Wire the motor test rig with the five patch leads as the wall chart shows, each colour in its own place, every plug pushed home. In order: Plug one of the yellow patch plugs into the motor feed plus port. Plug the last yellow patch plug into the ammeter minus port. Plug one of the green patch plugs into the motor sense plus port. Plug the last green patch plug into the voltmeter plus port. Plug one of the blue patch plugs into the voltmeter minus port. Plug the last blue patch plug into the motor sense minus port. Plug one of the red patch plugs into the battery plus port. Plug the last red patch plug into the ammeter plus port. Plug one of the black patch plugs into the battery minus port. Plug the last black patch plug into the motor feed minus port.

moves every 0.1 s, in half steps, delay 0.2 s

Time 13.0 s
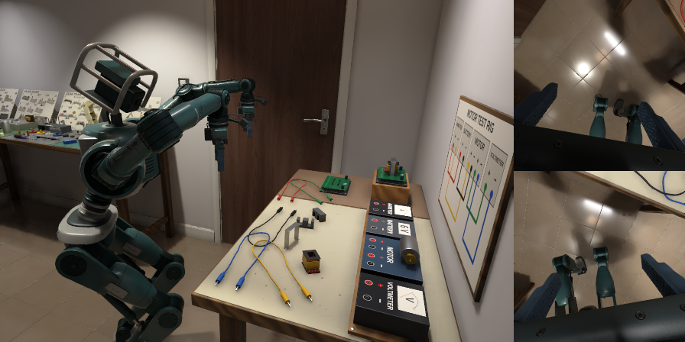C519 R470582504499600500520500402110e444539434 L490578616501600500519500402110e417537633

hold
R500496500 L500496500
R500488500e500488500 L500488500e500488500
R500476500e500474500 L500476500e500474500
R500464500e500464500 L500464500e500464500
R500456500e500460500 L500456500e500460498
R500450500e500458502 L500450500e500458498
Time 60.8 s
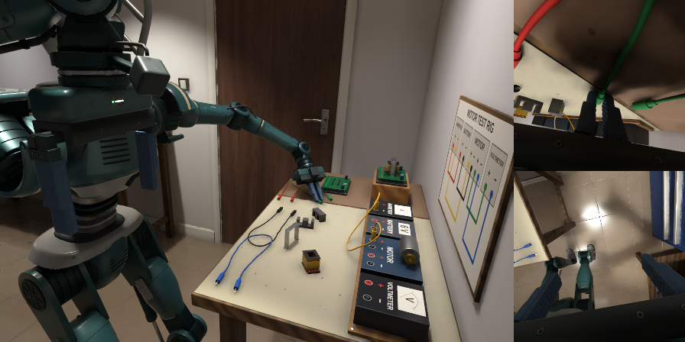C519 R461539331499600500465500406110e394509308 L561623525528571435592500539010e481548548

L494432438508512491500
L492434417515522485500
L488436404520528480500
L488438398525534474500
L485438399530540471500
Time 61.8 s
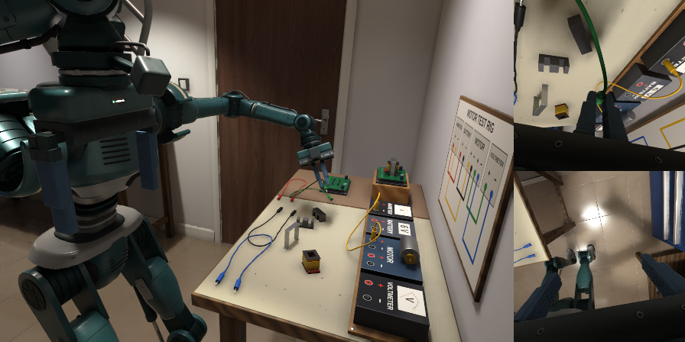C519 R461539331499600500465500406110e394509308 L556591484527583451591461486010e478538551

L480428425540554461500
L484430424541552459500
L490436416540552461500
L506460409540554461500e556472434
L525498403540554461500e559480418
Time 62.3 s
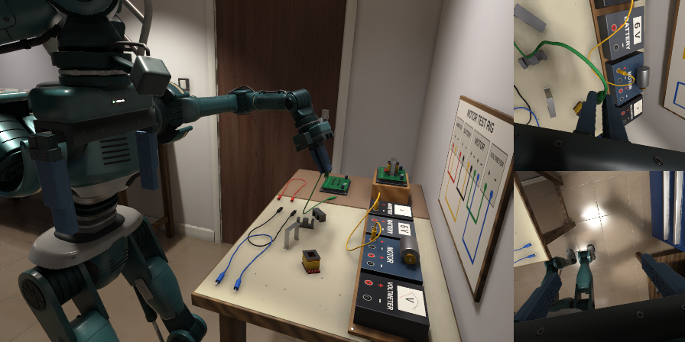C519 R461539331499600500465500406110e394509308 L551571462540586468551450430010e488533543

L539534404538550461500e556500413
L548562410536548462500e547512416
L553578419531544467500
L553584427528540471500
L547584436523532476500
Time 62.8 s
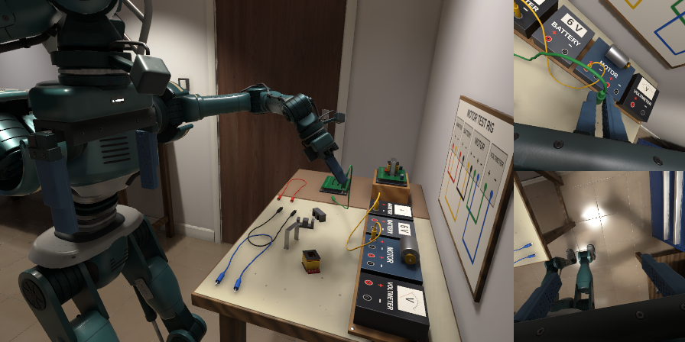C519 R461539331499600500465500406110e394508307 L558573436557579476494475403010e503530521

L541580445518524483500
L535570458511514488500e510530449
L523560474505506493500e505526464
L513542486500502498500e502520480
L505522497e502508492
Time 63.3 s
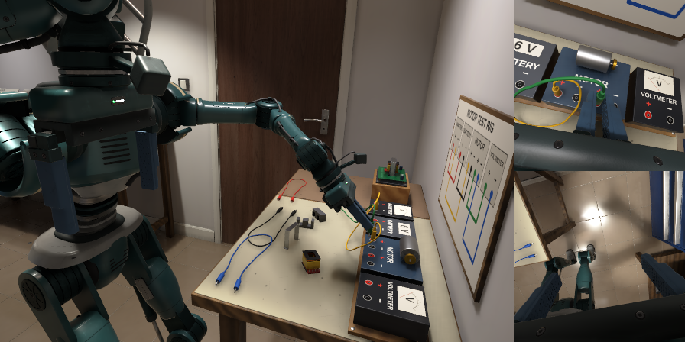C519 R461538331499600500465500406110e394508307 L571593419566571475466499406010e510539503

hold
hold
hold
hold
hold
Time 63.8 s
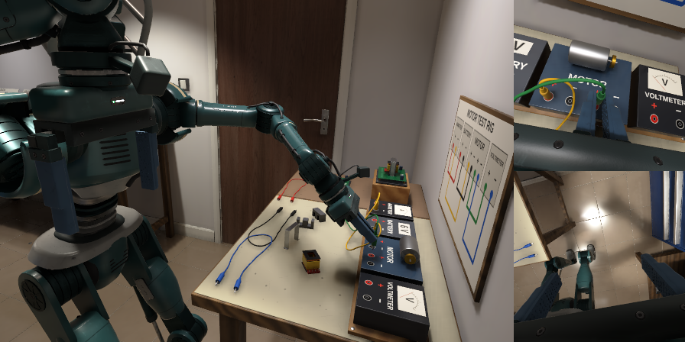C519 R461538331499600500465500406110e394509308 L572599417566571475465500406010e510541500

L502502502
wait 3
L498506500
L496514499
L496516499
L498514500500500498500
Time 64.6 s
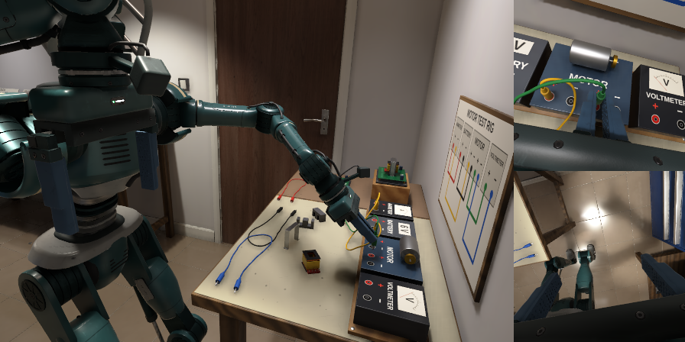C519 R461539331499600500465500406110e394509308 L572600418566571475465500406010e510542500

L500512500
L500510500
L500508500
L500508500
L500508500
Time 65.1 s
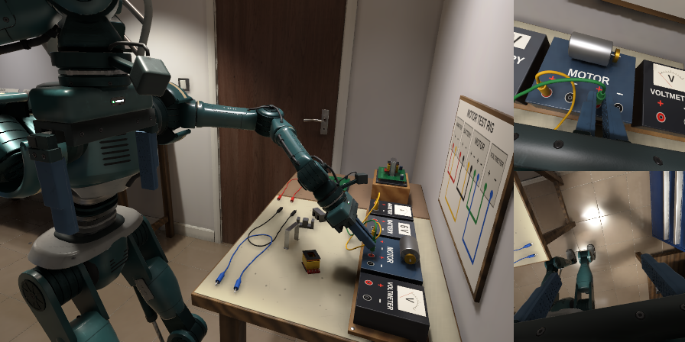C519 R461539331499600500465500406110e394509308 L572603418567570475465500406010e510544499

L500510500
L500510500
hold
hold
L500516500
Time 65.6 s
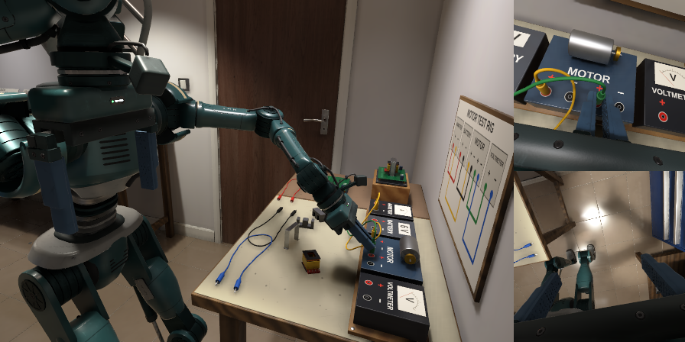C519 R461538331499600500465500406110e394509308 L572604418567570475465500406010e510545499

L502522500
L502526500
L502528500
L502530500
hold
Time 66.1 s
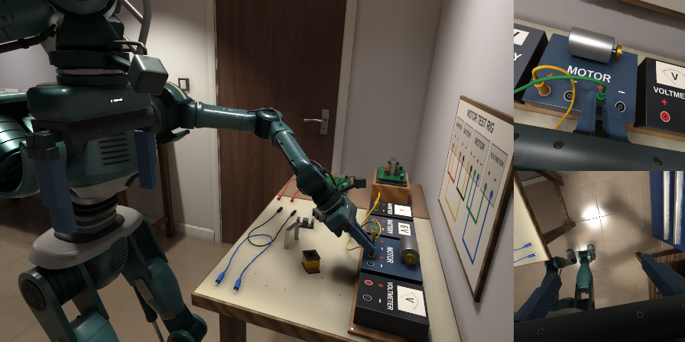C519 R461538332499600500465500406110e394509308 L572606418568569475465500406010e510546499

L500516502
L500508502
hold
hold
hold
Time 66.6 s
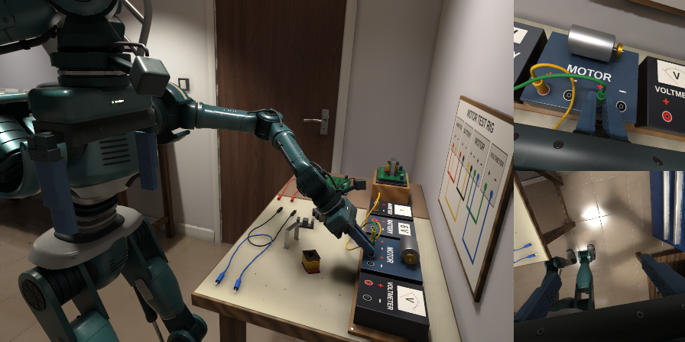C519 R461539331499600500465500406110e394509308 L572607418567569475465500406010e510546499

L500502500
L500498500
hold
L500496500500500502512
hold
L500496500500500500500
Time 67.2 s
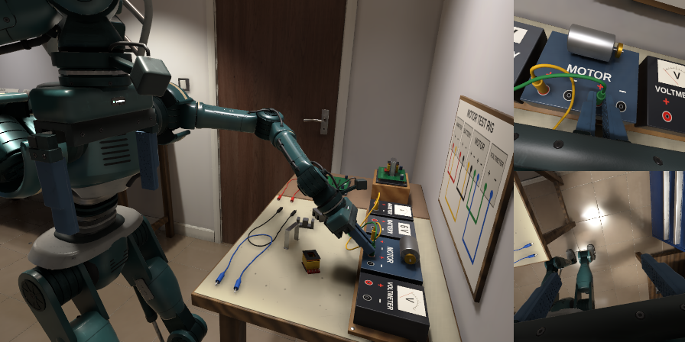C519 R461539331499600500465500406110e394509308 L572607418567570475465500406010e510546499

L500500500
hold
hold
L480476510
L460452525502502500508e496468540
L455436552509506506500e490452563
